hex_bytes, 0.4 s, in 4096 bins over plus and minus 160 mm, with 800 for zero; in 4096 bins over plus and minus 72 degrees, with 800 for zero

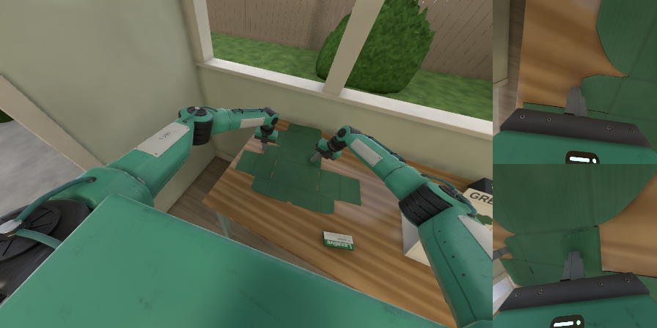R 352 665 545, -38 91 14, 86 40 -30, 0. L 100 674 637, -2 100 1, 94 2 -33, 0. Base. Camera 686, 0 79 61, 100 0 0

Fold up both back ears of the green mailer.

8007FC802800800800FFF7FD81D7417FA7FC7FEFFF800801800
